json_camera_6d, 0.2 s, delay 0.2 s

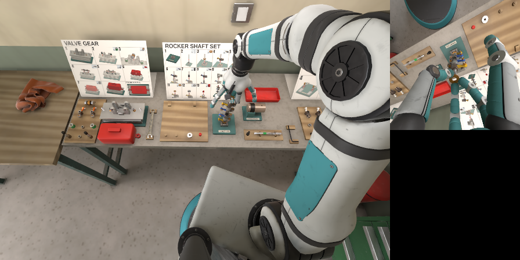R 154 -138 771, -1 44 90, -16 -88 44, 17, tips 0 -17 145, 89 -29 145, 9 12 146, -10 13 145, -90 -29 145. Base. Camera 1705, 0 -44 -90
{"arm": {"position": [0.154, -0.138, 0.771], "rotation": [-0.987, 0.140, -0.077, -0.160, -0.885, 0.438], "gripper": 0.017, "thumb": [0.000, -0.017, 0.145], "index": [0.089, -0.029, 0.145], "middle": [0.009, 0.012, 0.146], "ring": [-0.010, 0.013, 0.145], "little": [-0.090, -0.029, 0.145]}, "base": [0.000, 0.000, 0.000]}

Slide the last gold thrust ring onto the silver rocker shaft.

{"arm": {"position": [0.155, -0.138, 0.774], "rotation": [-0.988, 0.138, -0.066, -0.153, -0.888, 0.433], "gripper": 0.002, "thumb": [0.000, -0.010, 0.142], "index": [0.089, -0.029, 0.145], "middle": [0.005, 0.007, 0.143], "ring": [-0.006, 0.009, 0.143], "little": [-0.089, -0.029, 0.145]}, "base": [0.000, 0.000, 0.000]}
